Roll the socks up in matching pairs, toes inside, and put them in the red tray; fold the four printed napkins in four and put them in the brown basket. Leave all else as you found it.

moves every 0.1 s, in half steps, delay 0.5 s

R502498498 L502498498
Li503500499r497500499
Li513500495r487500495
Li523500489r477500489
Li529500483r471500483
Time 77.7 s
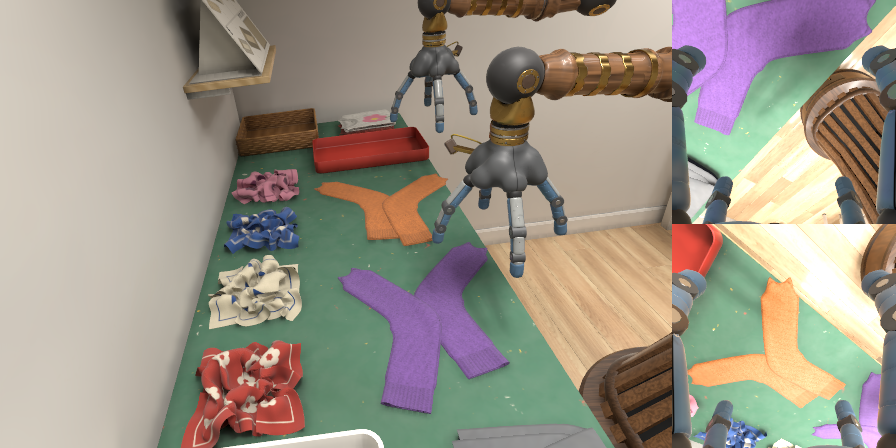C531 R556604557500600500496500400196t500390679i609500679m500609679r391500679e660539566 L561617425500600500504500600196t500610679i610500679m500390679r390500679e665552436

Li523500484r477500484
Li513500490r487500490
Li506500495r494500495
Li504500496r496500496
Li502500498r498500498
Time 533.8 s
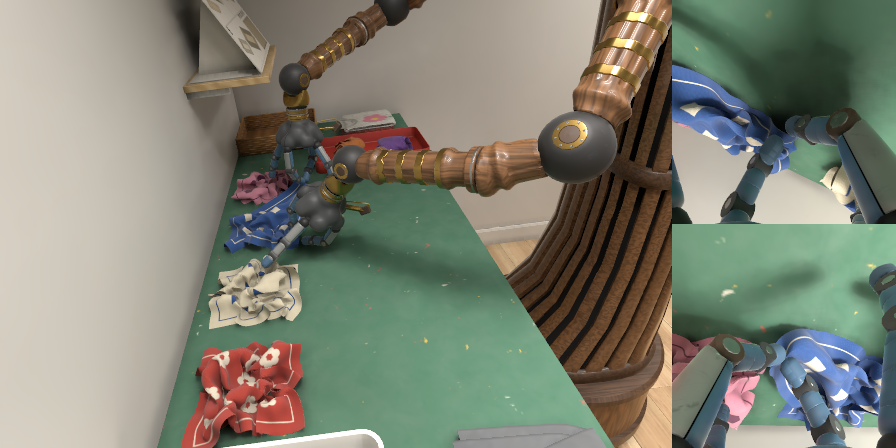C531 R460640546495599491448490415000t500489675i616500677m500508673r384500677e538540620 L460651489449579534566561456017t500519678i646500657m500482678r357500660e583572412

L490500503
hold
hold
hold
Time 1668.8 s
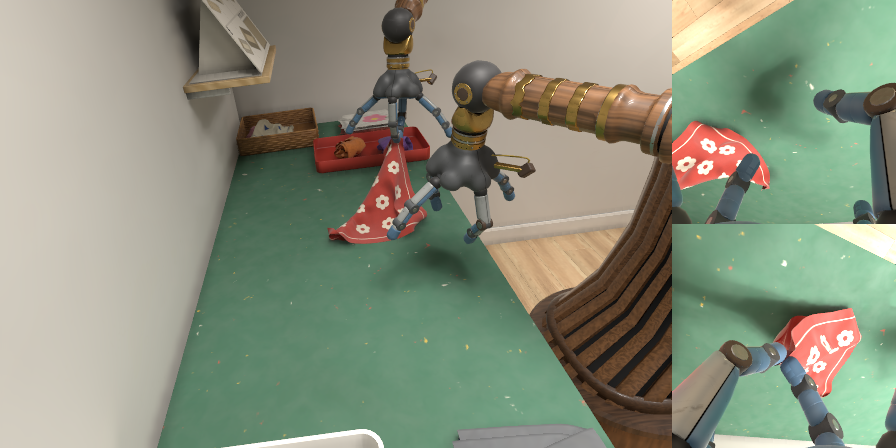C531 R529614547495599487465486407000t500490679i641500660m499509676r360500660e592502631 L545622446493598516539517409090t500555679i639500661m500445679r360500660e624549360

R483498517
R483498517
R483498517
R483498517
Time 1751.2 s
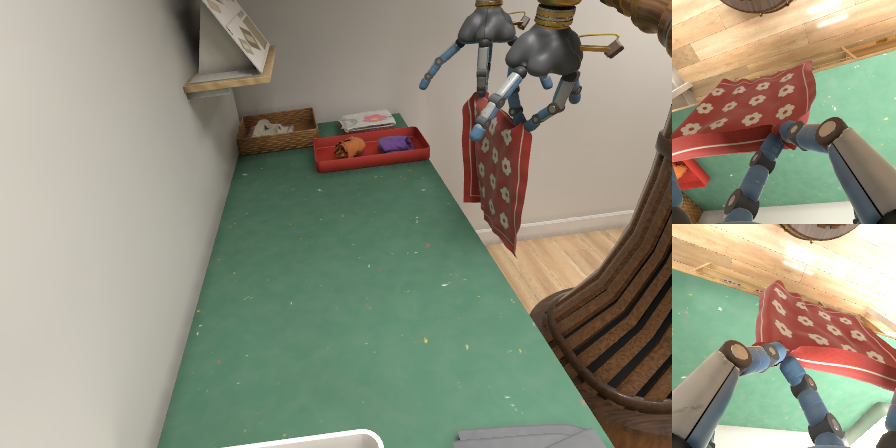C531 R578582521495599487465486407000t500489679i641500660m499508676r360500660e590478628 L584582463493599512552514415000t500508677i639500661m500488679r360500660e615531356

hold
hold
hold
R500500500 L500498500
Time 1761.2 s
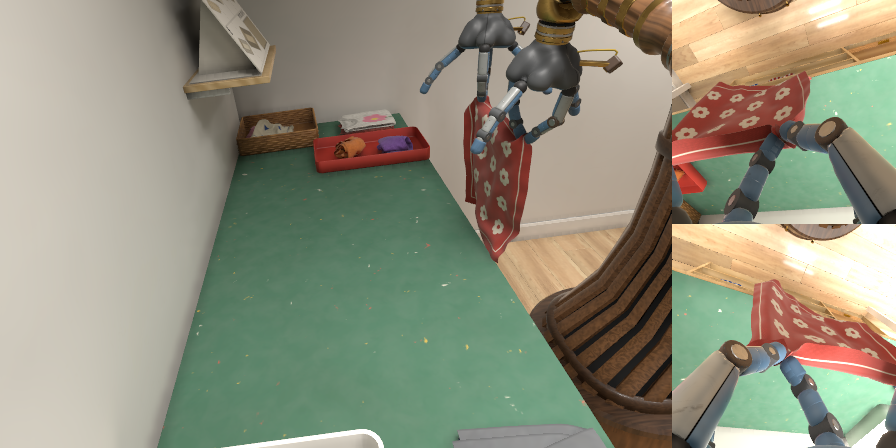C531 R578584521495599487465486407000t500489679i641500660m500508676r360500660e590479628 L584587463493599512552514415000t500508677i639500661m501488679r360500660e618537356

hold
hold
hold
hold
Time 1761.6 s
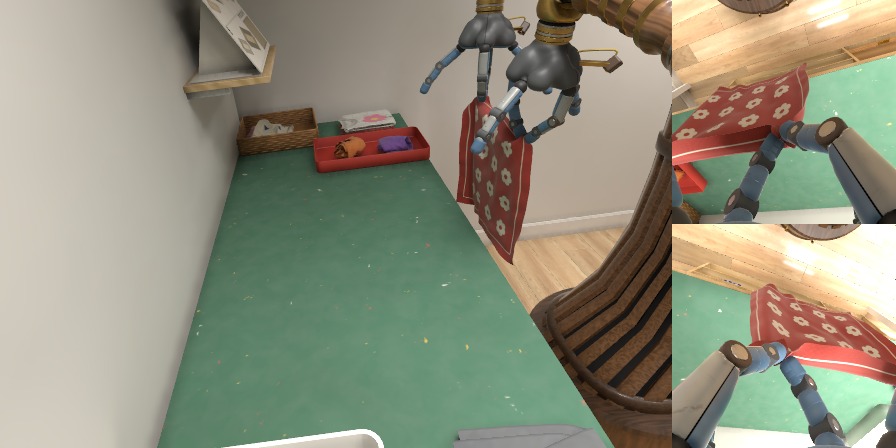C531 R579583521495599487465486407000t500489679i641500660m500508676r360500660e590479628 L584587463493599512551514415000t500508677i639500661m501488679r360500660e618537356

hold
hold
hold
hold
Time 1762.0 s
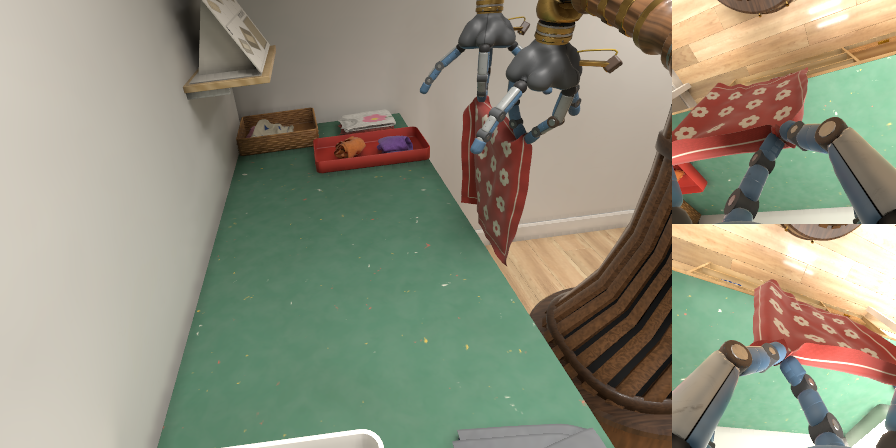C531 R579584521495599487465486407000t500489679i641500660m500508676r360500660e590479628 L584587463493599512551514415000t500508677i639500661m501488679r360500660e618537356

hold
hold
hold
hold
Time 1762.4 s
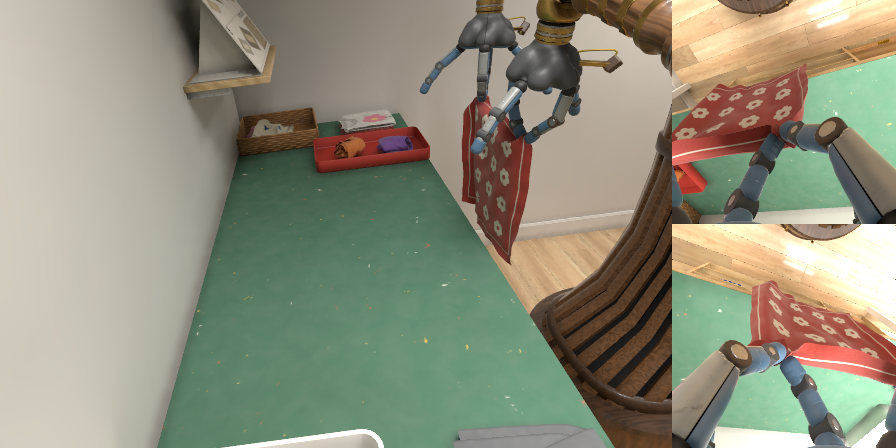C531 R579584521495599487465486407000t500489679i641500660m500508676r360500660e590479628 L584587463493599512551514415000t500508677i639500661m501488679r360500660e618537356

hold
hold
hold
hold
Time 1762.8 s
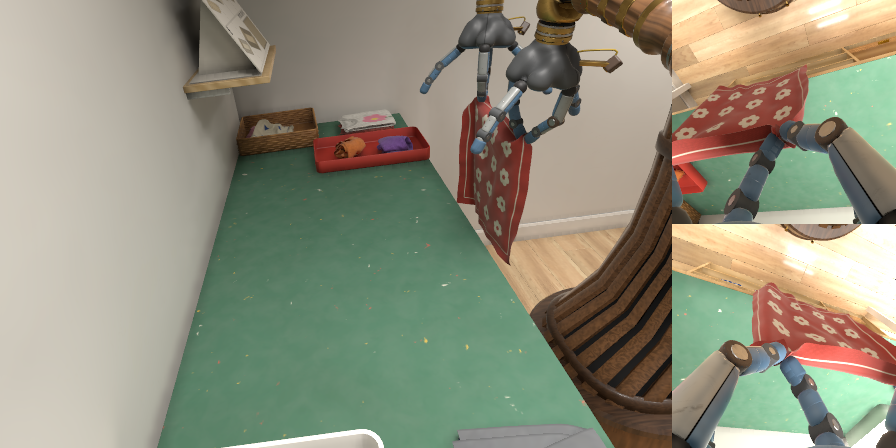C531 R579584521495599487465486407000t500489679i641500660m500508676r360500660e590479628 L584587463493599512551514415000t500508677i639500661m501488679r360500660e618537356

hold
hold
hold
hold
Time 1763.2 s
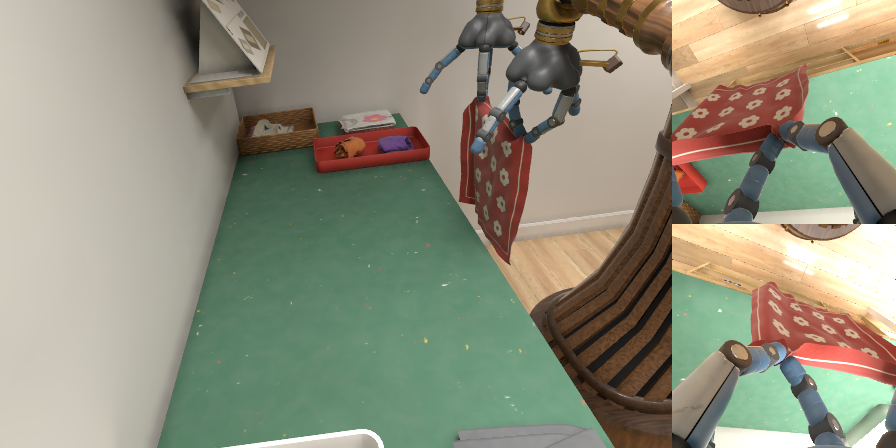C531 R579584521495599487465486407000t500489679i641500660m500508676r360500660e590479628 L584587463493599512551514415000t500508677i639500661m501488679r360500660e618537356

R502506502e498500498 L502504500
R502514502 L500508500
R500516500 L500508500
R498514500 L498506500
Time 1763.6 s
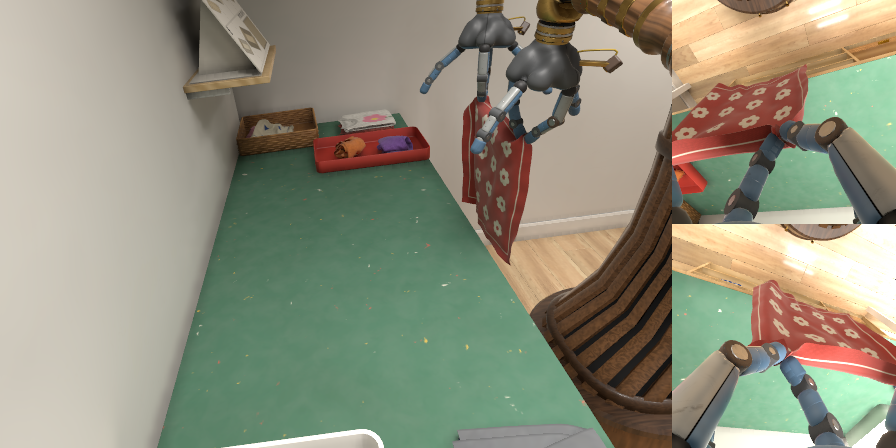C531 R579584521495599487465486407000t500489679i641500660m500508676r360500660e590479628 L584587463493599512551514415000t500508677i639500661m501488679r360500660e618537356

R490508501 L490504499
R482504499 L482502497
R478502497 L478502495
R478500497 L478502497
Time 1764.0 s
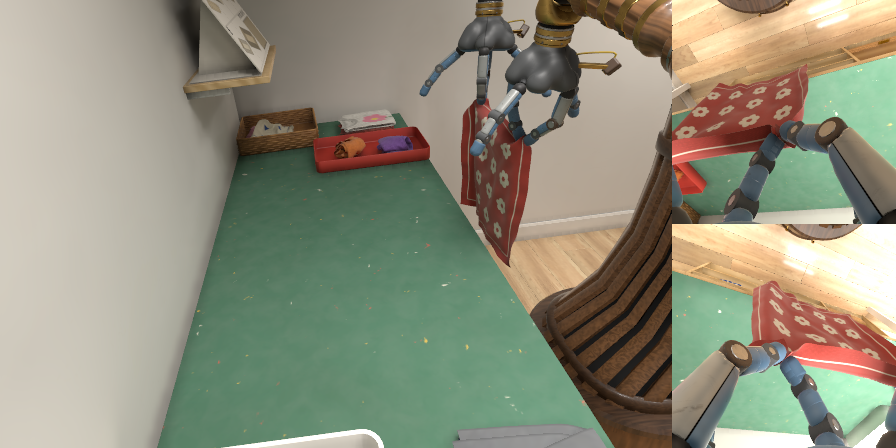C531 R578586521495599487465486407000t500489679i641500660m500508676r360500660e590481628 L584588463493599512552514415000t500508677i639500661m501488679r360500660e618538356

R478500497 L478502497
R478500497e494498492 L478500497
R478500497e494500492 L478500495
R476502498e494500494 L478500495
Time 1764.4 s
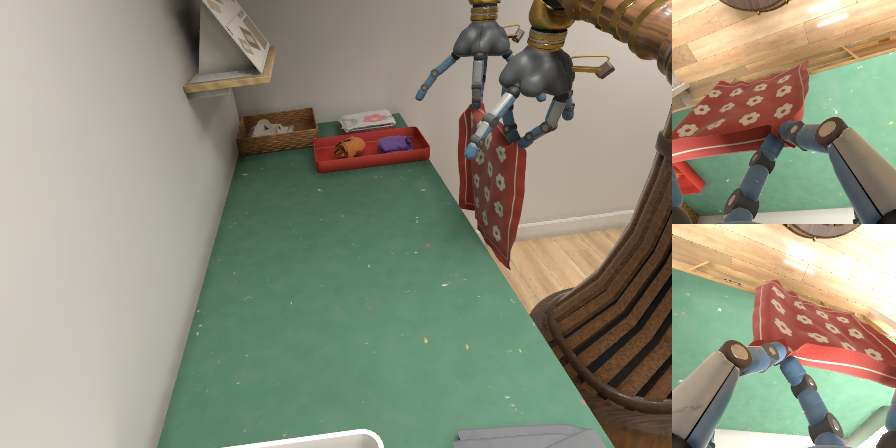C531 R574588521495599487465486407000t500489679i641500660m500508676r360500660e589482627 L580589462493599512551514415000t500508677i639500661m501488679r360500660e618537357

R478502497 L478502497
R478500499 L476502498
R478500499 L476500498
R478502497 L478502497
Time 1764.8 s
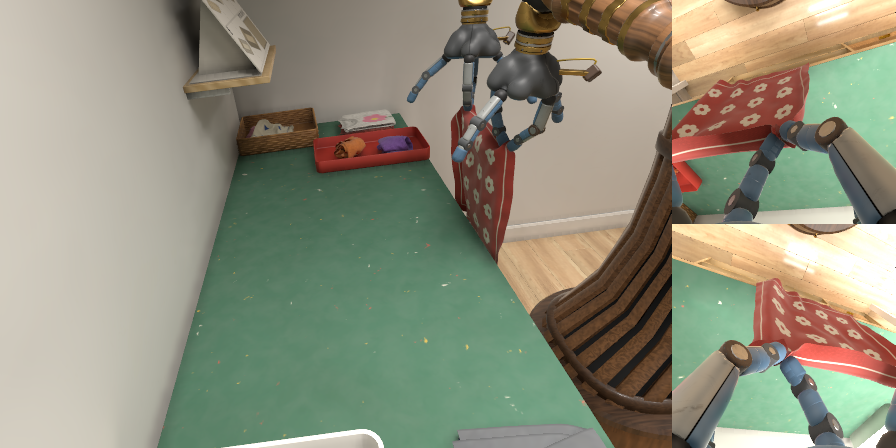C531 R569588521495599487465486407000t500489679i641500660m500508676r360500660e588482626 L575590462493599512551514415000t500508677i639500661m501488679r360500660e616537358

R478506497 L480506497
R478510497 L480510497
R480512497 L480512497
R480512499 L480512497
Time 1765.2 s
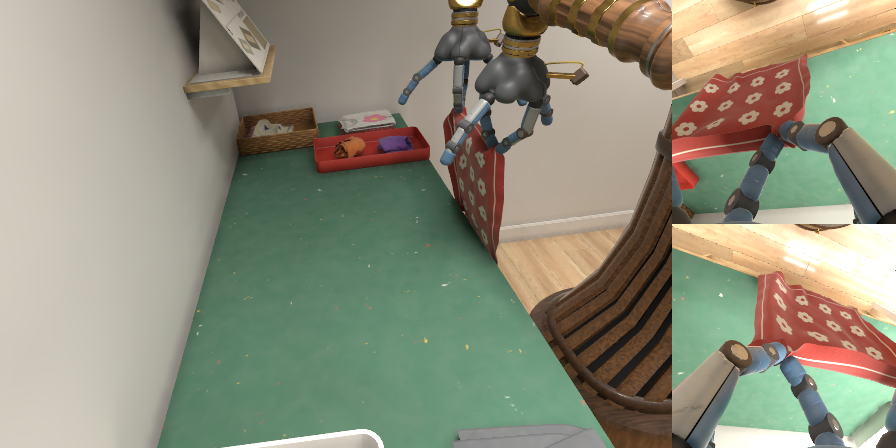C531 R563589520495599487465486407000t500489679i641500660m500508676r360500660e587482625 L569590461493599512551514415000t500508677i639500661m501488679r360500660e615536358

R480512499e491506489 L480510497
R478512497 L480512497
R478512497 L480512497
R480512497 L480512497
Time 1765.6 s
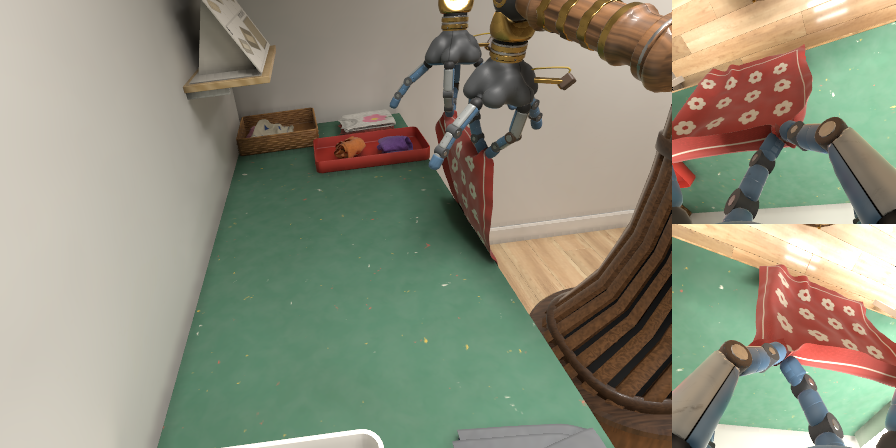C531 R558591519495599487465486407000t500489679i641500660m500508676r360500660e585484623 L564593461493599512552514415000t500508677i639500661m501488679r360500660e614536360

R480514497 L480514497e490498505
R478518499 L480518497
R478520499 L480520497
R478520497 L480520497
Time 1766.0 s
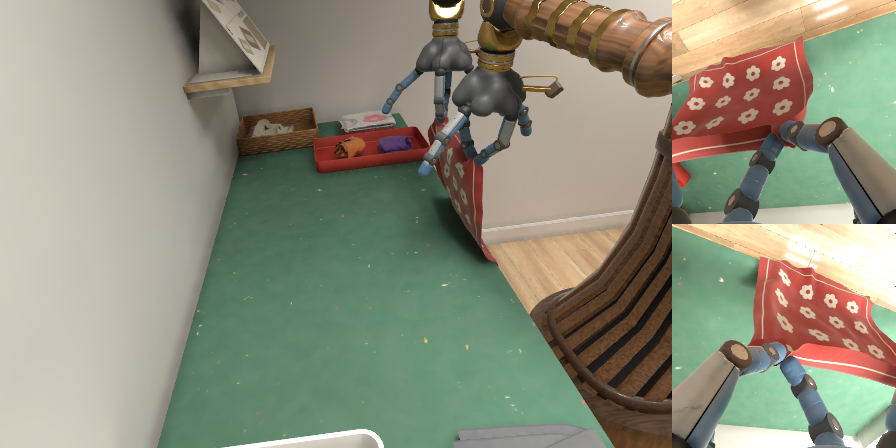C531 R553594519495599487465486407000t500489679i641500660m500508676r360500660e584486621 L559596460493599512551514415000t500508677i639500661m501488679r360500660e613537361

R480520497 L480520497
R480520497e491514487 L480520497
R478520499e491510487 L480520497
R478520499 L480520497
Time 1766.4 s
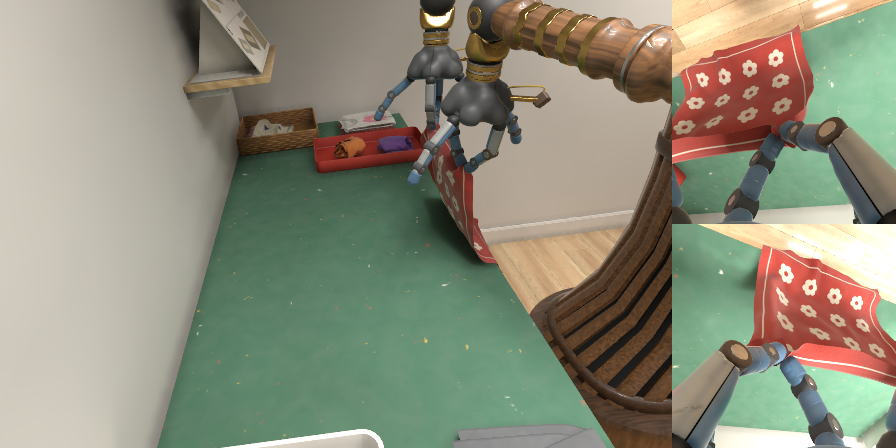C531 R547598519495599487465486407000t500489679i641500660m500508676r360500660e583489619 L554600460493599512551514415000t500508677i639500661m501488679r360500660e612537362

R480520497 L480520497
R480520497 L480518497
R482520497 L480518497
R480520499 L482518497
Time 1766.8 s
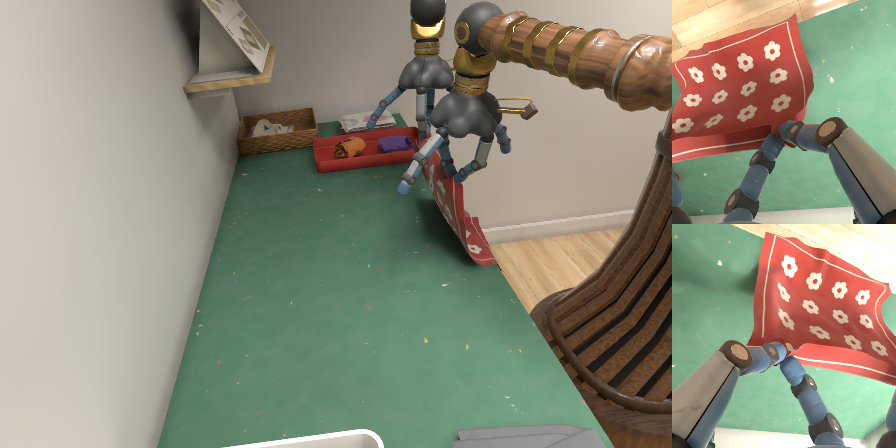C531 R542603518495599487465486407000t500489679i641500660m500508676r360500660e581492617 L548605459493599512551514415000t500508677i639500661m501488679r360500660e611538364

R480520499 L482520497
R482520497 L482520497
R480520497 L482520497
R480520499 L480520497
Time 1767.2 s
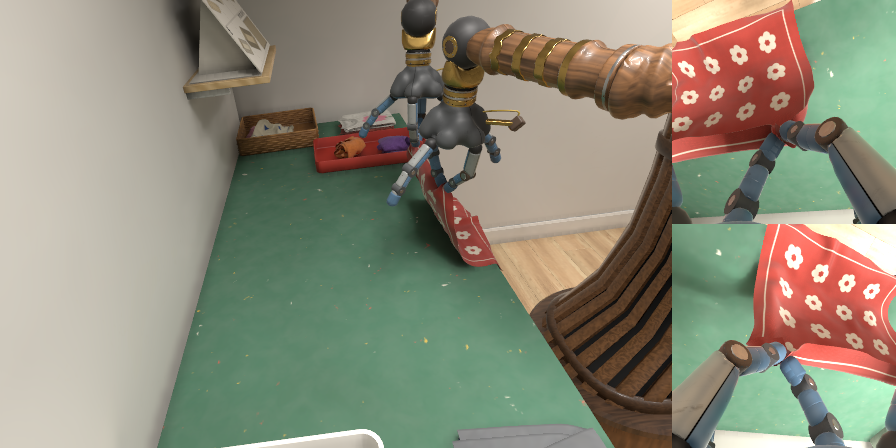C531 R537608518495599487465486407000t500489679i641500660m500508676r360500660e579496614 L543609459493599512551514415000t500508677i639500661m501488679r360500660e610540366

R480520499e491514481 L480520499
R482518499 L482516499
R490508499 L490510499
R500502500 L500502498
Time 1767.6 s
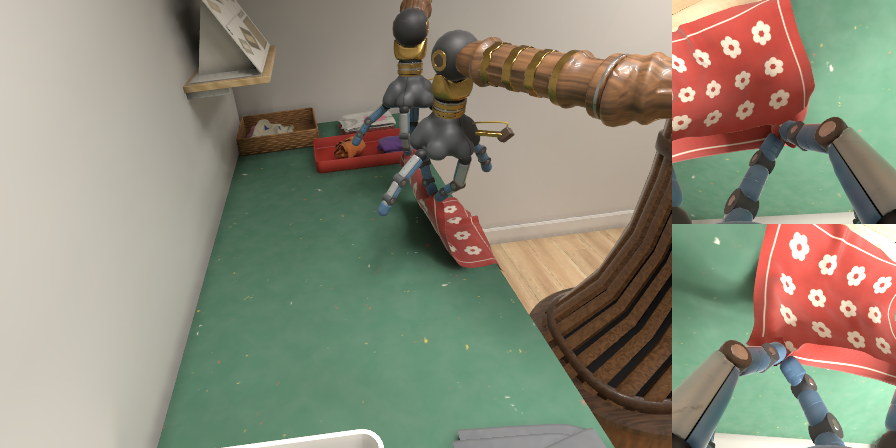C531 R532613517495599487465486407000t500489679i641500660m500508676r360500660e578500612 L539614458493599512552514415000t500508677i639500661m501488679r360500660e609541368

hold
hold
hold
hold
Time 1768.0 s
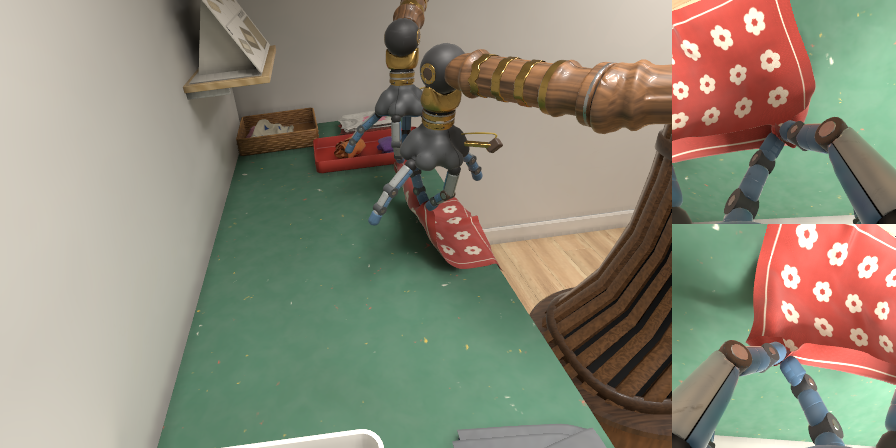C531 R528617517495599487465486407000t500489679i641500660m500508676r360500660e577503609 L535618458493599512551514415000t500508677i639500661m501488679r360500660e607542370

hold
R502498500
R502500500 L500500500
R496510500 L494508500e491496509
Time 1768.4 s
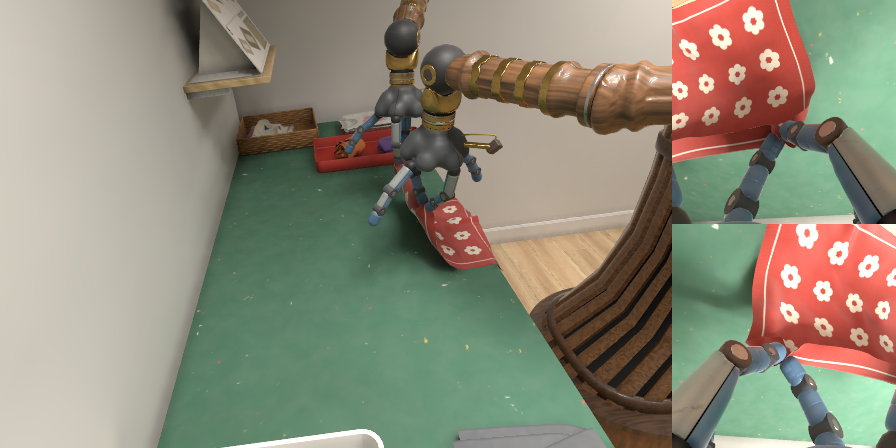C531 R528617517495599487465486407000t500489679i641500660m500508676r360500660e577503609 L535618458493599512551514415000t500508677i639500661m501488679r360500660e608542370

R490520501 L486518501
R488524503 L482522499
R490524503 L486522501
R498522502 L498518502
R508518501 L508518501
R512516501 L512516501
R514518501 L514516501
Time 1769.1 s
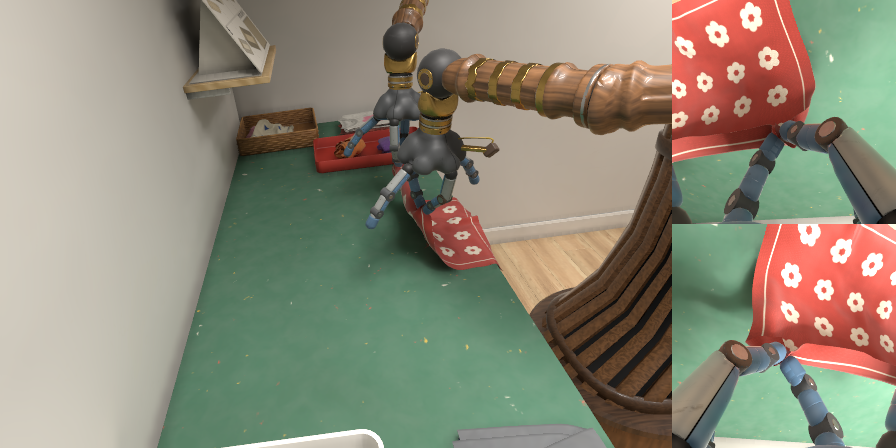C531 R526620517495599487465486407000t500489679i641500660m500508676r360500660e577505608 L532621458493599512551514415000t500508677i639500661m501488679r360500660e606542372

R520516503e500508498 L520514503
R526512504 L526512504
R530510506 L530510502
R530512504 L530510502e508504496
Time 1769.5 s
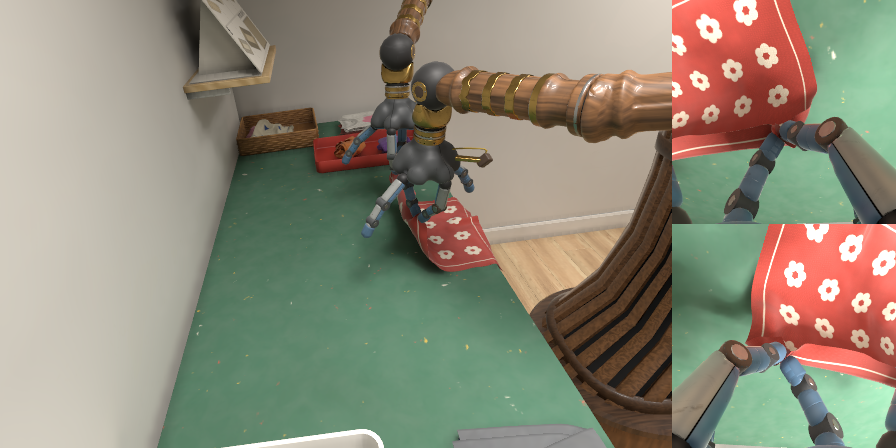C531 R526625517495599487465486407000t500489679i641500660m500508676r360500660e577509607 L532626459493599512551514415000t500508677i639500661m501488679r360500660e607545373

R530512504 L530512504
R528512504 L528512504
R528512504 L528512504
R530510504 L530512504
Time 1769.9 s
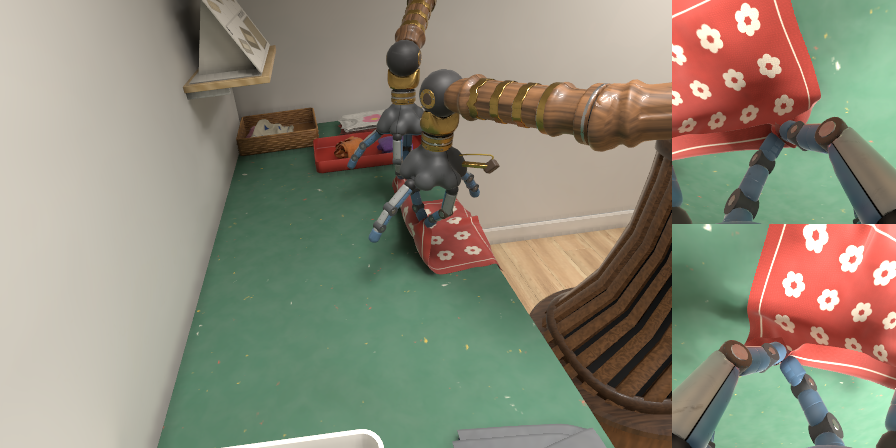C531 R530629518495599487465486407000t500489679i641500660m500508676r360500660e578510609 L536629459493599512551514415000t500508677i639500661m501488679r360500660e610548372

R530510504e504506504 L530510504
R530512504e502504502 L530510502
R530512504 L530510502
R530512504 L528512504
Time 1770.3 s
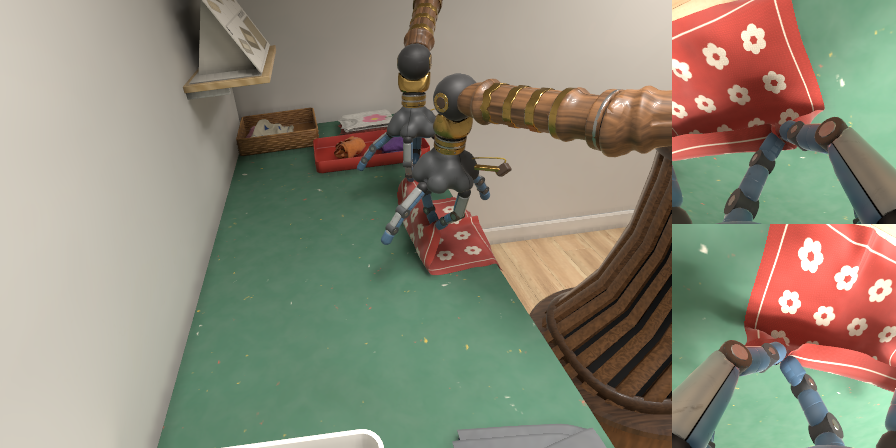C531 R537632519495599487465486407000t500489679i641500660m500508676r360500660e580512611 L542632460492599512551514415000t500508677i639500661m501488679r360500660e613549370

R528512504502500498500 L528512504498500498500
R528514504504500498500 L530512504496500496500
R528512502506500498500 L528512502494500496500
R528512502506500498500 L526512504494500496500
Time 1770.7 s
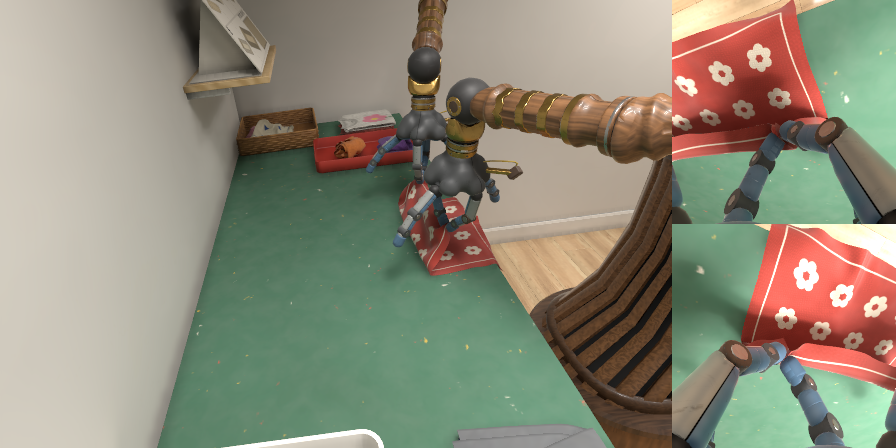C531 R543635519495599487465486407000t500489679i641500660m500508676r360500660e581513613 L549635461492599512551514415000t500508677i639500661m501488679r360500660e616552369

R528512504506500498500 L526512504
R528512504506500498500 L528512504496500496500
R528512502506500498500e493504486 L530512504494500496500
R528512502506500498500e493504486 L528512504494502498500
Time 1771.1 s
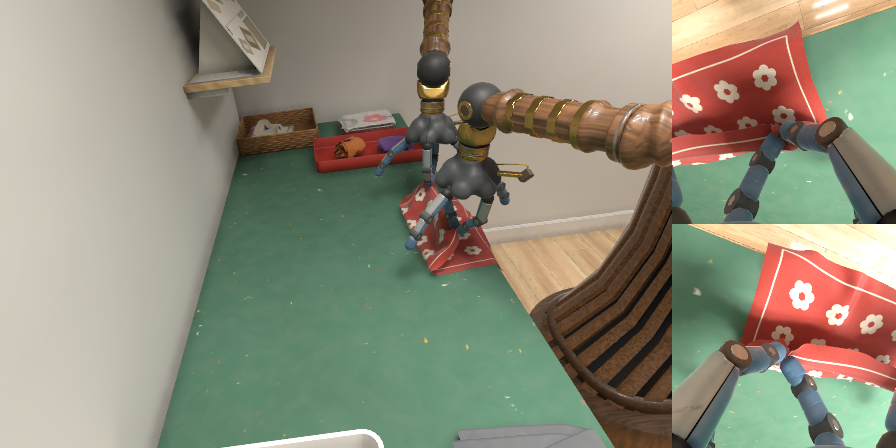C531 R549638520496599489465488407000t500489679i641500660m500508676r360500660e582515613 L555637462494599510552512415000t500508677i639500661m501488679r360500660e618554369

R528512504506500500500e497510490 L528514504496500498500
R528512504506500500500e497510490 L526514504496500496500
R524512502506500498500e493506484 L524510502494500496500
R520510501506498498500 L520508503494500496500
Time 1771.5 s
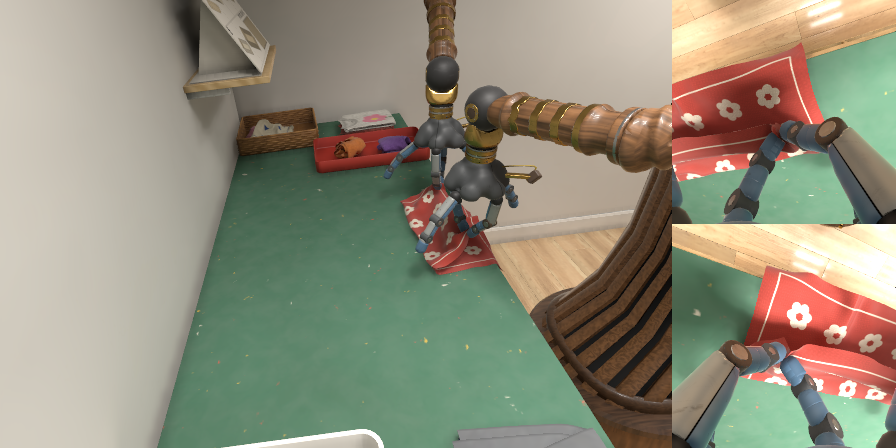C531 R555641521498600493465492407000t500489679i641500660m500508676r360500660e581516611 L560640462496600506552507415000t500508677i639500661m501488679r360500660e618555371

R520508501506498498500 L518508503496500496500
R520508503506500498500 L518510501496500496500
R518508503506500498500 L520510501494500496500e491498509
R518508503506500498500 L520508503494500498500
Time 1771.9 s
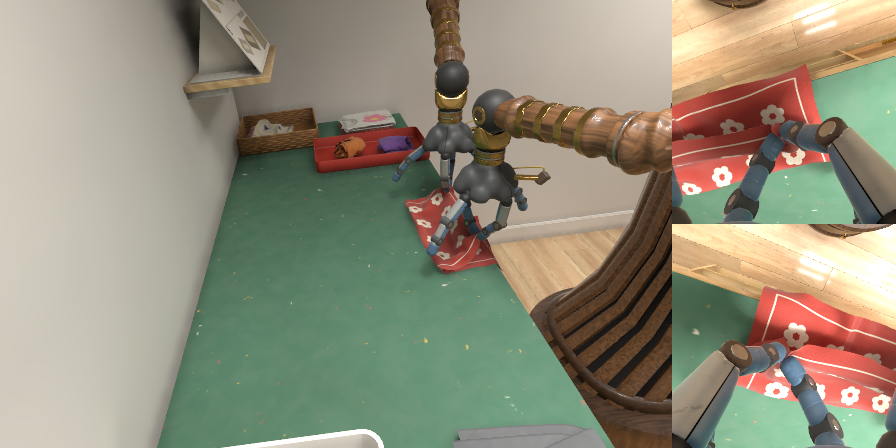C531 R560644522498600497464497407000t500489679i641500660m500508676r360500660e580518609 L566644463498600503552503414000t500508677i639500661m501488679r360500660e618557372

R520510503506500498500 L518508503494500498500
R518508501 L518508503496500496500
R512504501502500500500
L504500500
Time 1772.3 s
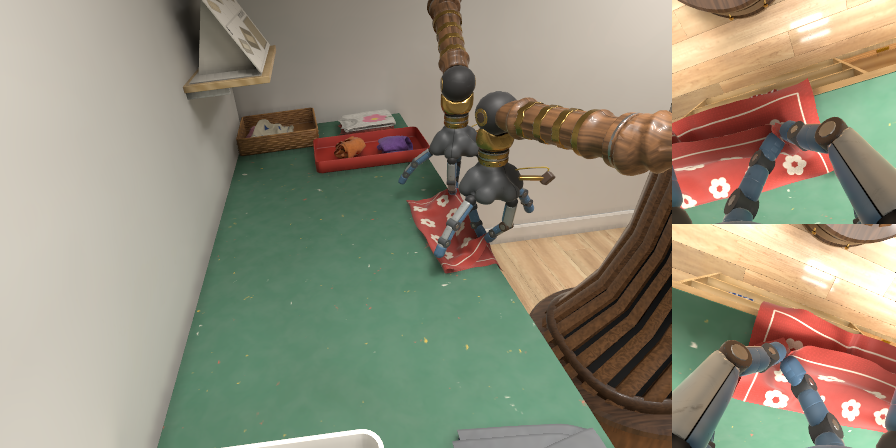C531 R564646522500600501465501406000t500489679i641500660m500508676r360500660e580519607 L570646464501600499552499414000t500508677i639500661m501488679r360500660e617557374

hold
hold
hold
hold
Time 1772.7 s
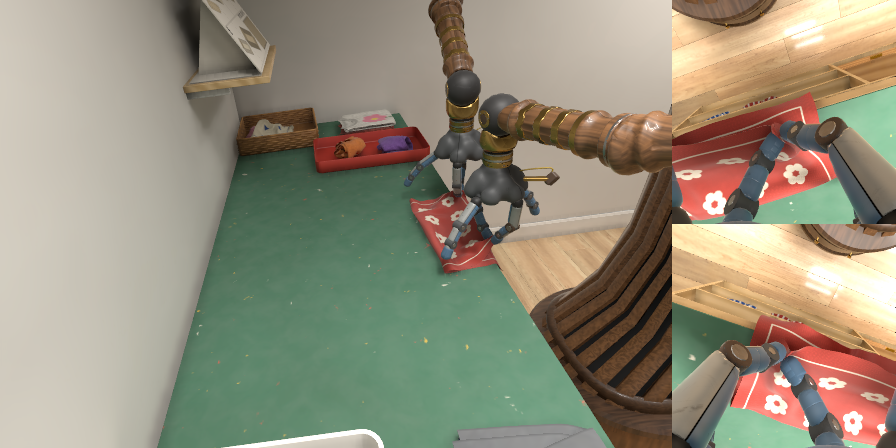C531 R568648522502600504465504406000t500489679i641500660m500508676r360500660e579520606 L574648464503600496552495414000t500508677i639500661m501488679r360500660e617558375

R502504500 L502504498
R502510500 L504510498
R502512502 L504514498
R502512502 L504512496
R502512502 L504512496
R502512502 L504512498
hold
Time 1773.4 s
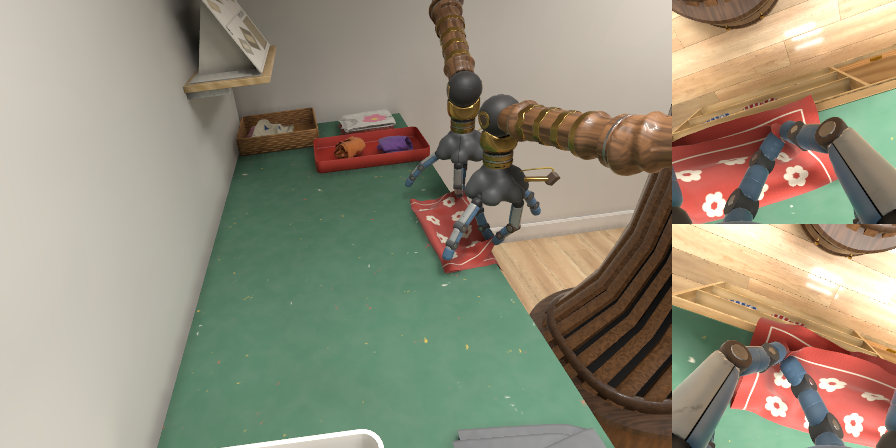C531 R568649522502600504465505406000t500489679i641500660m500508676r360500660e579521605 L574649464503600496552495415000t500507677i639500661m501488679r360500660e617558375

hold
hold
hold
Lt500510500m498500500
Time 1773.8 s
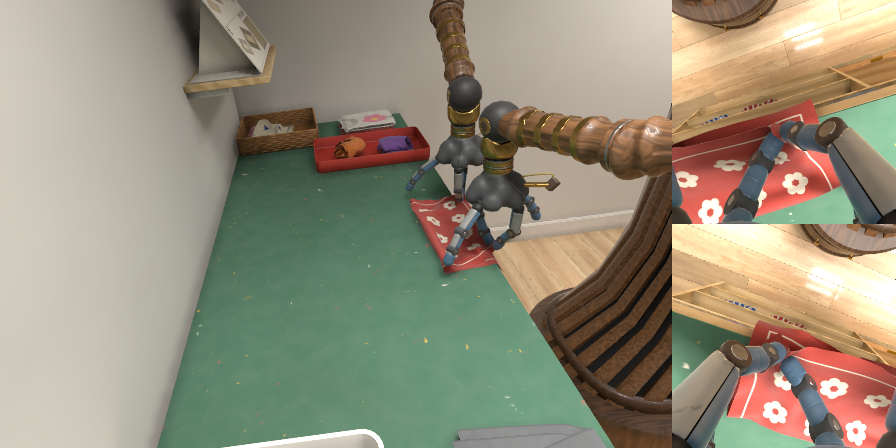C531 R568652522502600504465505407000t500489679i641500660m500508676r360500660e580523605 L574652463503600496552495415000t500508677i639500661m502488679r360500660e618559376

hold
Lt500511500
Lt500511500
Lt500511499
Lt500512499
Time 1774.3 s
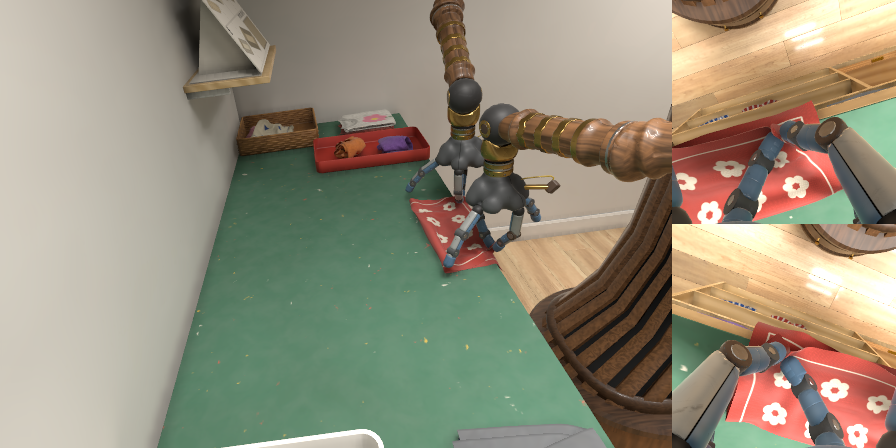C531 R568653523502600504465505407000t500489679i641500660m500508676r360500660e580524605 L574652463503600496552495415002t500509677i639500661m502488679r360500660e618559376

Lt500515501
Lt500518502
Lt500519502
Lt500516502
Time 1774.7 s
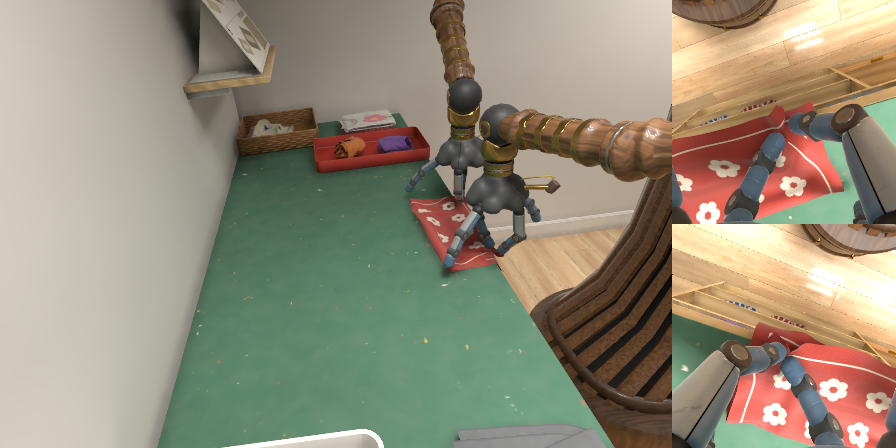C531 R568653523502600505465505407000t500489679i641500660m500508676r360500660e580524605 L574652463503600496552495415017t500525677i639500661m500488679r360500660e618559376

Lt500509501
Lt500504500
Rt500492500m500504503
Rt500490500
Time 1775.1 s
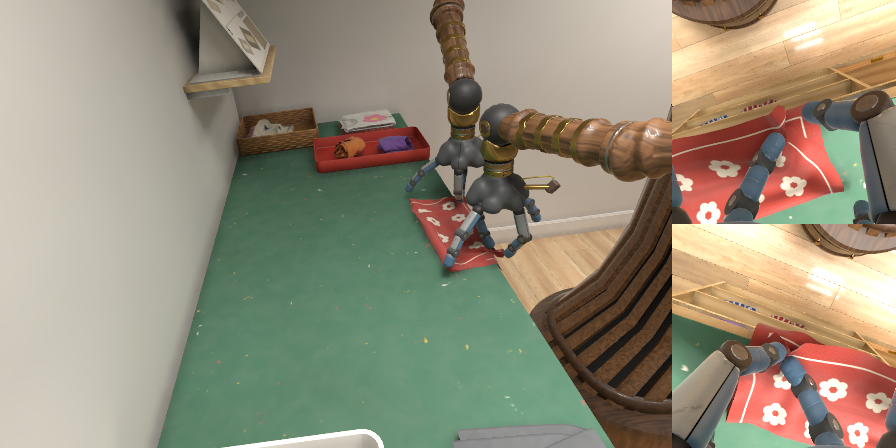C531 R568653523502600505465505406000t500489679i641500660m500508676r360500660e580524605 L574652463503600496552495415038t500545678i639500661m500488679r360500660e618559376

Rt500490500
Rt500489499
Rt500489499
Rt500489499
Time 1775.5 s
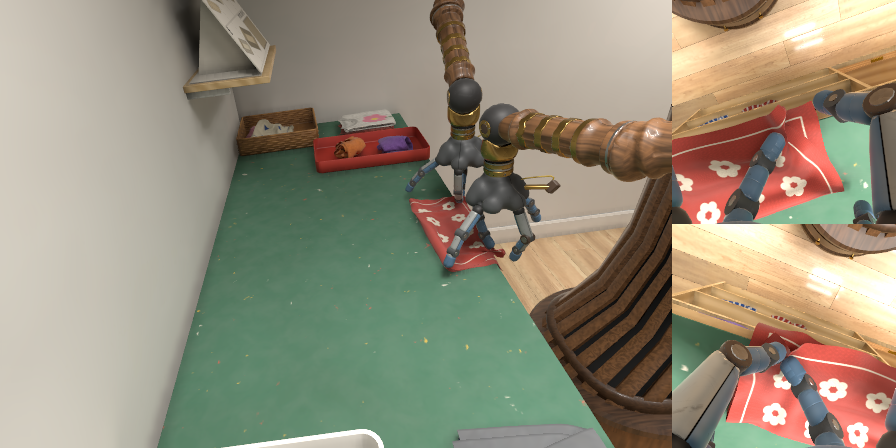C531 R568653523502600505465505406000t500488679i641500660m500508676r360500660e580524605 L574652463503600496552495415047t500554679i639500661m500488679r360500660e618559376

Rt500486500
Rt500484500
Rt500482501
Rt500485501
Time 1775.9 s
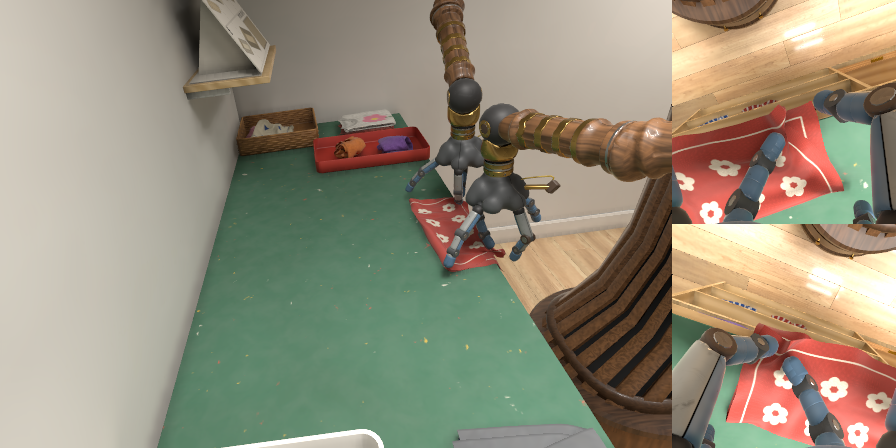C531 R568653523502600505465505406019t500474678i641500660m500512679r360500660e580524605 L574652463503600496552495415047t500554679i639500661m500488679r360500660e618559376

hold
hold
hold
R502490500 L500490498
